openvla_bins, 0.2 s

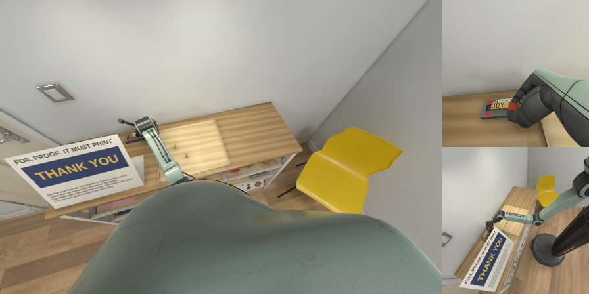R -481 -88 889, -60 48 65, 7 -77 63, 7, tips 20 35 149, 21 70 150, 8 53 78, -13 50 69. Base. Camera 791, 0 -52 -85

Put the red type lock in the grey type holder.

100 128 130 126 114 107 0 128 128 128 128 128 128 128 128 128 128 128 128 128 128 128
